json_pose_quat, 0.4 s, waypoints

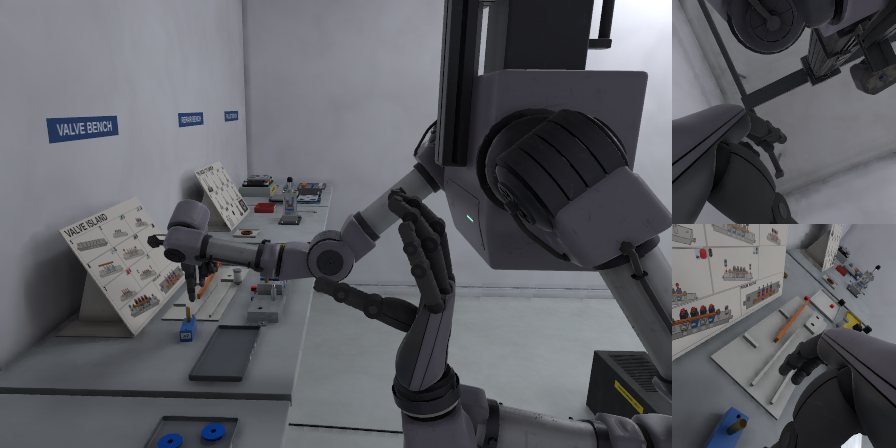R 627 -359 110, 0 1 -100, 16 -99 -1, 79, tips 15 0 124, 25 94 125, 5 93 125, -11 41 66, -27 38 59. L 245 278 414, 76 -17 62, 61 -13 -78, 96, tips 15 12 123, 26 -105 124, 5 -106 125, -16 -106 122, -40 -102 103. Base. Camera 260 722 545, 2 -97 -24, -100 -3 1
{"right": {"position": [0.627, -0.359, 0.110], "rotation": [0.003, -0.997, -0.083, 0.002], "gripper": 0.079, "thumb": [0.015, 0.000, 0.124], "index": [0.025, 0.094, 0.125], "middle": [0.005, 0.093, 0.125], "ring": [-0.011, 0.041, 0.066], "little": [-0.027, 0.038, 0.059]}, "left": {"position": [0.245, 0.278, 0.414], "rotation": [0.563, -0.271, 0.340, -0.703], "gripper": 0.096, "thumb": [0.015, 0.012, 0.123], "index": [0.026, -0.105, 0.124], "middle": [0.005, -0.106, 0.125], "ring": [-0.016, -0.106, 0.122], "little": [-0.040, -0.102, 0.103]}, "base": [0.000, 0.000, 0.000]}

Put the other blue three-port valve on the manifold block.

{"right": {"rotation": [0.002, -0.997, -0.082, 0.002], "gripper": 0.078, "middle": [0.005, 0.094, 0.125]}, "left": {"position": [0.244, 0.278, 0.415], "rotation": [0.563, -0.270, 0.340, -0.703]}, "base": [0.014, 0.029, 0.000]}
